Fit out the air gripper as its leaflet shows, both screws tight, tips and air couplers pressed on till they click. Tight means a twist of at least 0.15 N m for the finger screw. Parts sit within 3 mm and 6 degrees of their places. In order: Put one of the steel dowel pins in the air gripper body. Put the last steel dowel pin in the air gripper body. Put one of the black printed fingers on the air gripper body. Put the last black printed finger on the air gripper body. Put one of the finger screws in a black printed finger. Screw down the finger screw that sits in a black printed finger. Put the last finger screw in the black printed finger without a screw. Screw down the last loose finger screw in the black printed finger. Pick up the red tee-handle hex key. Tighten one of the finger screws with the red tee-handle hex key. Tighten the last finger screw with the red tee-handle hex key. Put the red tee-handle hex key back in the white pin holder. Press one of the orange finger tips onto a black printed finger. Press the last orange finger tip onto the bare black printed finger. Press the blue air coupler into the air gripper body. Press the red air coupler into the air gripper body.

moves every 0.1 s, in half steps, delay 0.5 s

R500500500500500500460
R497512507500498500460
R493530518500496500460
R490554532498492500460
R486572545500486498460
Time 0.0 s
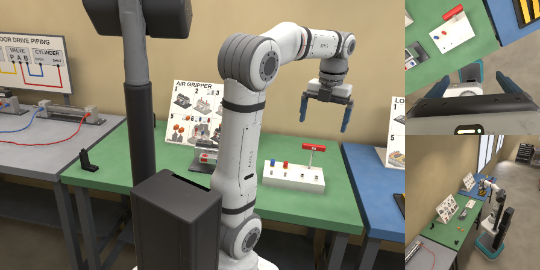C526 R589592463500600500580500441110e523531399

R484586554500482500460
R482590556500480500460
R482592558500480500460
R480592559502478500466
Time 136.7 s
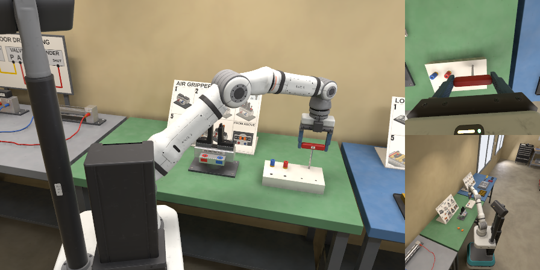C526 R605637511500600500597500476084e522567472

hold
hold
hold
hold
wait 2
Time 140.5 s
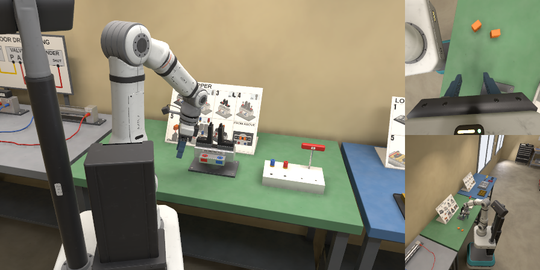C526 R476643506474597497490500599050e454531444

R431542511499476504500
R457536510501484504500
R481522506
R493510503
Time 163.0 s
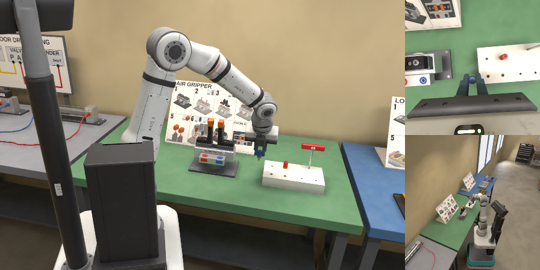C526 R552639505509594533597500476016e476535451

R455526533
R481520518
R493510507
hold
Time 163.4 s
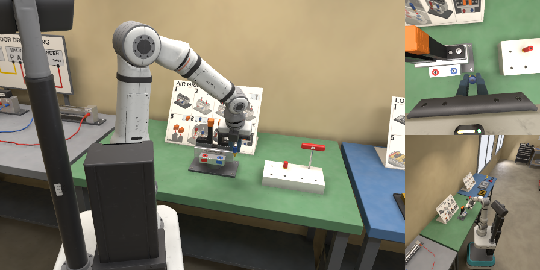C526 R529637507509594533597500475016e459531445

hold
hold
hold
hold
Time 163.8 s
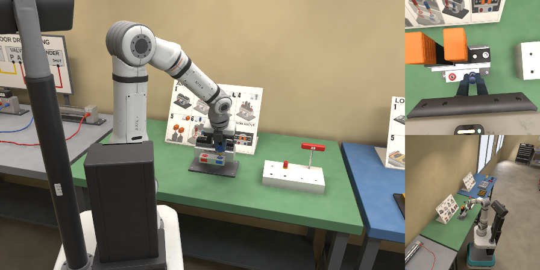C526 R518641513508594533597500476016e457531445

R503504504
R503510506
R503512504
R500512500
R500512500
R500512500
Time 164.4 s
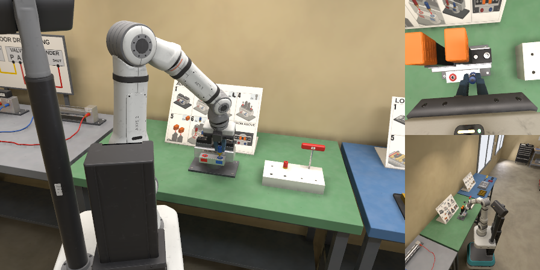C526 R518641513508594533597500476016e457531445

hold
hold
hold
R500506500
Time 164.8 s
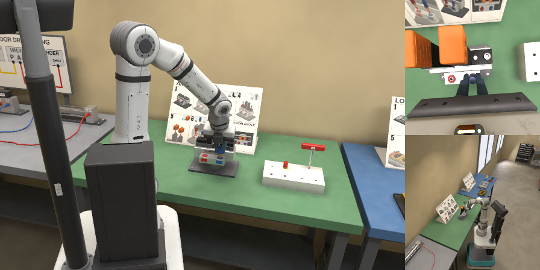C526 R519643514508594533597500476016e459531446

R500512500
R500516500
R500514500
R498512500
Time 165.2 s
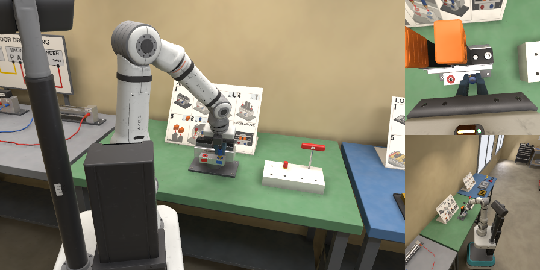C526 R519645514508594533597500476016e460531447

hold
hold
R498508500
R498502500
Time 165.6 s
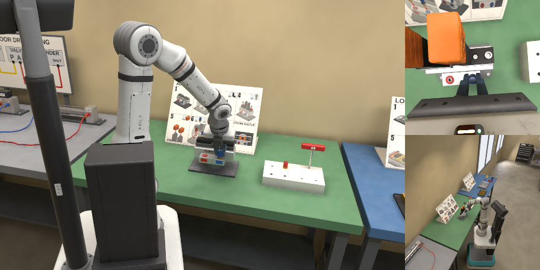C526 R519646514508594533597500476016e461532448

R498498500
R498496500
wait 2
R498496500500500500515
hold
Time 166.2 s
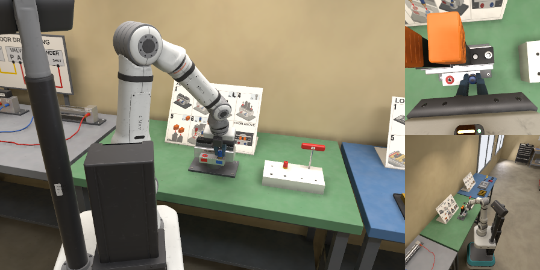C526 R519646514508594533597500476016e461532448

hold
hold
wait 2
R502476500
R507454497500500500503
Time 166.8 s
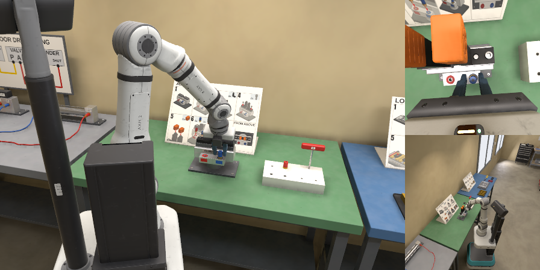C526 R518646514508594533597500476030e460532447

R526444489
R550454483
R577470477
R595484474
R610496477
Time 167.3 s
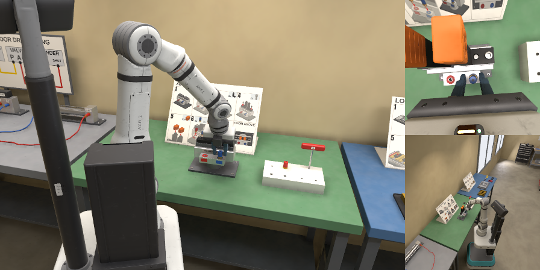C526 R519644514508594533597500476031e460531447

R615506483
R614512491
R613516497
R613520503
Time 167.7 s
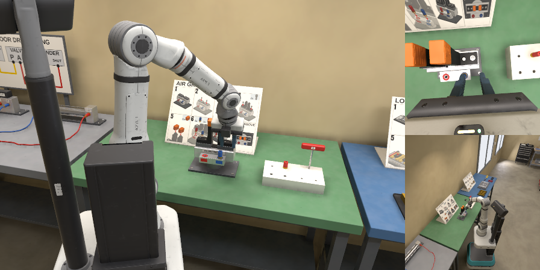C526 R528635511508594533597500476034e459531445

R610528510
R605536517
R595546521
R566556518
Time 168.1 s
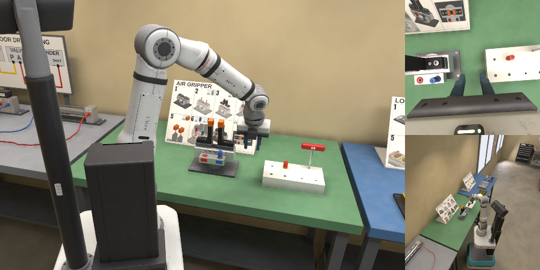C526 R550635508508594533597501476034e474534451

R537560511
R513552506
R505542503
R500524502
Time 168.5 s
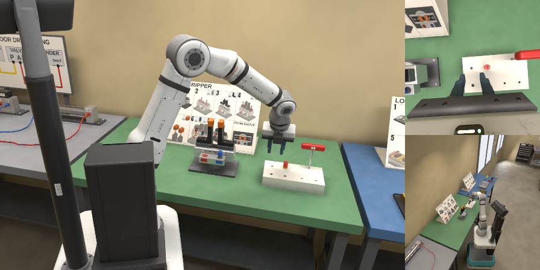C526 R572640509508594533597501476034e493542458

hold
hold
hold
R500500500500500500466
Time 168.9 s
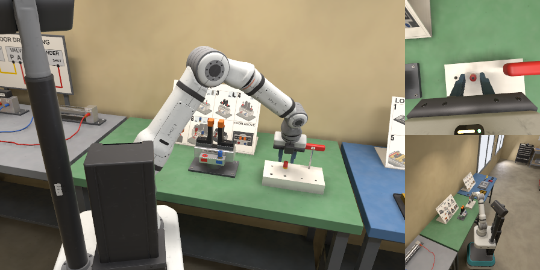C526 R582652512508594533597500476034e505549462

hold
hold
hold
hold
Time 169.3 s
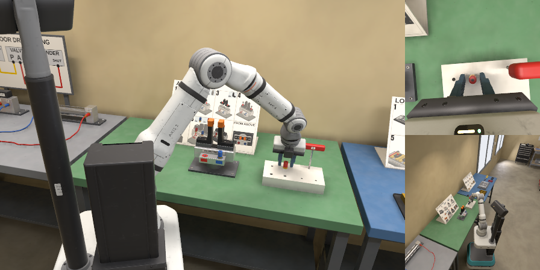C526 R582655512508594533597500476034e506550462

hold
hold
hold
R500480500
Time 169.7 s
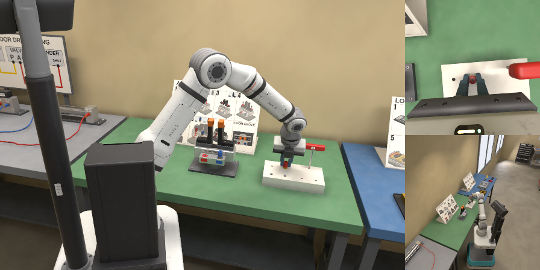C526 R582655512508594533597500476016e506550462

R496462499
R482444489
R462440481
R436442473
R415448469
R403458471
R396464477
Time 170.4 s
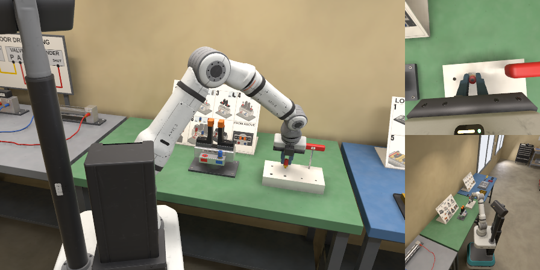C526 R582651512508594533597500476016e504548462

R392470486
R389474492
R390478500
R390482508
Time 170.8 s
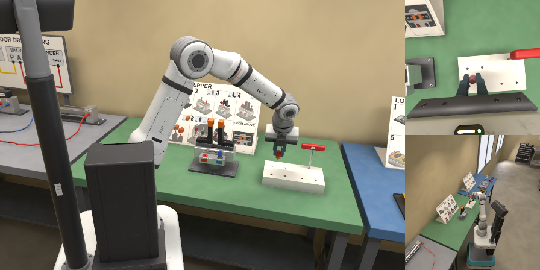C526 R571640507509594533597500476016e491540456

R390488519
R389492525
R392500534
R396508542
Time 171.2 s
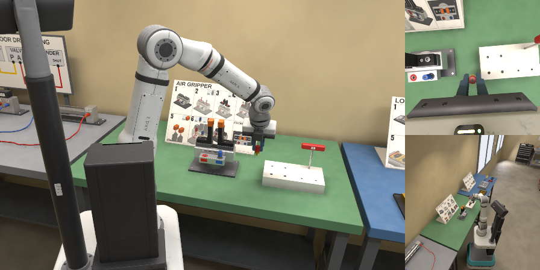C526 R549634504509594533597500476016e471533449

R407524546
R421536545
R445544535
R470542522
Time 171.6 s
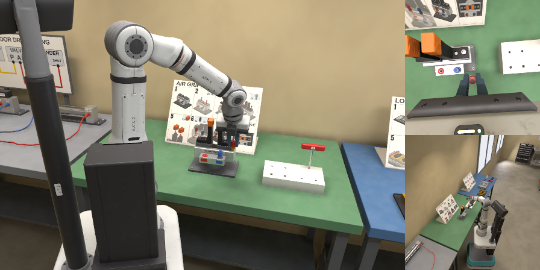C526 R527631506509594533597500476016e454531442

R490528510
hold
hold
hold
